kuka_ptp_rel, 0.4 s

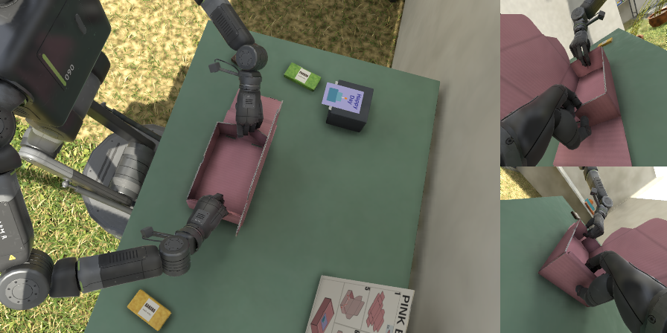R joints 24 47 -46 91 103 -47 -86, 413 -161 50, 24 28 -93, 3 95 30, 12, tips 16 35 123, 23 62 125, 6 62 124, -10 43 56, -22 42 51. L joints 30 40 -54 90 94 -43 -56, 407 90 37, 1 -29 -96, -30 91 -28, 0, tips 18 -36 107, 19 -50 107, 6 -45 63, -10 -43 56, -22 -42 51. Torso joints 377. Base. Camera 544 -383 1153, -7 32 -94, 96 29 3

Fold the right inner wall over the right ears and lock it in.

R: PTP_REL {A1 7.55, A2 0.81, A3 -10.12, A4 6.66, A5 -23.44, A6 1.21, A7 25.18}
R: GRIP(0.4)
R: SET_thumb({thumb_x -0.6, thumb_y 0.2, thumb_z -0.6})
R: SET_index({index_x -0.1, index_y -2.0, index_z -0.1})
R: SET_middle({middle_x 0.1, middle_y -2.4, middle_z -1.2})
L: PTP_REL {A1 -0.01, A2 -0.06, A3 0.01, A4 -0.14, A5 0.07, A6 -0.02, A7 -0.13}
